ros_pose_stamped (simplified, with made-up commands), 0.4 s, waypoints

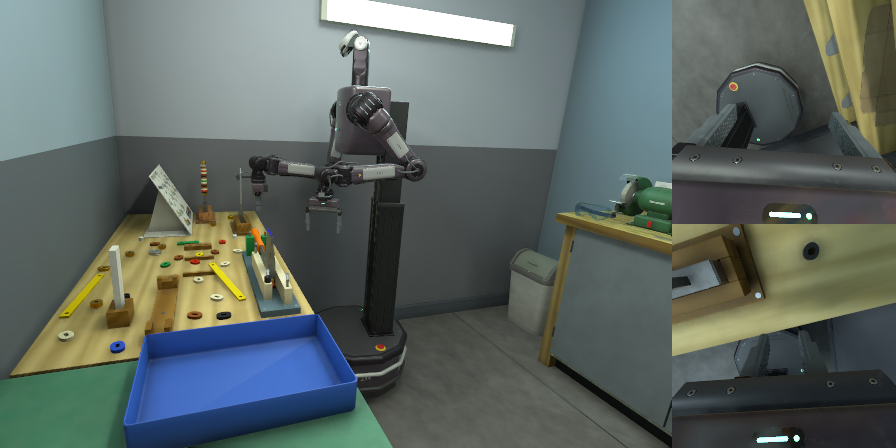R 478 -125 850, 0 1 -100, -2 -100 -1, 34. L 222 241 850, 0 0 -100, 93 -36 0, 110. Base. Camera 449 1658 1252, -19 -95 -26, -98 18 5
right_pose: {position: {x: 0.4783, y: -0.1252, z: 0.8504}, orientation: {x: -1.000, y: 0.009, z: 0.001, w: 0.003}}
right_gripper: {position: 0.0341}
left_pose: {position: {x: 0.2223, y: 0.2407, z: 0.8499}, orientation: {x: 0.824, y: 0.566, z: -0.002, w: 0.000}}
left_gripper: {position: 0.1100}
base: {forward: 0.0000, left: 0.0000, turn_left: 0.000}

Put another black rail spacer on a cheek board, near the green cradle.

right_pose: {position: {x: 0.5654, y: -0.1741, z: 0.8513}, orientation: {x: -0.997, y: -0.072, z: 0.000, w: 0.001}}
left_pose: {position: {x: 0.2225, y: 0.2404, z: 0.8499}, orientation: {x: 0.824, y: 0.566, z: -0.002, w: 0.000}}
base: {forward: 0.0001, left: 0.0001, turn_left: 0.000}
